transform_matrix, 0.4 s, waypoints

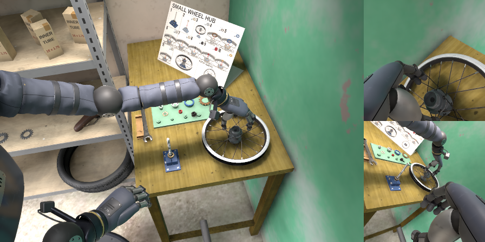R 348 22 201, 19 17 -97, 70 67 26, 45, tips 15 17 124, 21 77 125, 4 77 125, -12 77 122, -27 80 109. L 727 303 86, 2 -1 -100, -98 19 -2, 71, tips 15 -5 125, 24 -92 126, 6 -91 126, -10 -40 66, -22 -39 59. Base. Camera 475 -289 897, 6 63 -77, 98 -17 -6
right matrix: -0.692 0.696 0.189 0.348 0.721 0.671 0.173 0.022 -0.006 0.256 -0.967 0.201; gripper: 0.045; thumb: 0.015 0.017 0.124; index: 0.021 0.077 0.125; middle: 0.004 0.077 0.125; ring: -0.012 0.077 0.122; little: -0.027 0.080 0.109
left matrix: -0.186 -0.982 0.018 0.727 -0.983 0.186 -0.007 0.303 0.004 -0.019 -1.000 0.086; gripper: 0.071; thumb: 0.015 -0.005 0.125; index: 0.024 -0.092 0.126; middle: 0.006 -0.091 0.126; ring: -0.010 -0.040 0.066; little: -0.022 -0.039 0.059
base: 0.000 0.000 0.000

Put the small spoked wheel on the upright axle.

left matrix: -0.185 -0.982 0.018 0.727 -0.983 0.185 -0.007 0.304 0.003 -0.019 -1.000 0.071; gripper: 0.052; thumb: 0.015 -0.014 0.125; index: 0.024 -0.081 0.126; middle: 0.006 -0.078 0.126; ring: -0.010 -0.040 0.065; little: -0.021 -0.039 0.059
